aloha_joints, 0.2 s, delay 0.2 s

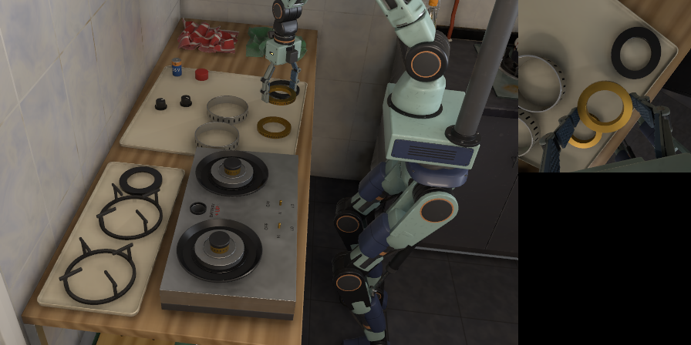R joints 9 36 -23 115 25 33 -8, 418 -207 870, 1 0 -100, -67 -74 -1, 106. Torso joints 377. Base. Camera 302 1352 1785, 8 -78 -62, -99 -14 5
[0.162, 0.626, -0.402, 2.011, 0.441, 0.584, -0.136, 0.77, 0.377, 0.000, 0.000, 0.000]

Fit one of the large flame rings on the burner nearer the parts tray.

[-0.055, 0.484, -0.436, 2.074, 0.341, 0.643, 0.008, 0.71, 0.377, 0.000, 0.000, 0.000]
